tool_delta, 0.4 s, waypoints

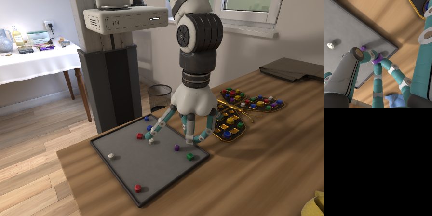R 69 322 391, -1 100 0, 37 0 -93, 13, tips 0 -15 147, 109 -35 133, 8 12 146, -8 12 146, -105 -34 136. Camera 385, -1 52 86, 100 2 0

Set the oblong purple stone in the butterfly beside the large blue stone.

R626482505500501480498t500501499i500500500m500499500r500499500l496499496
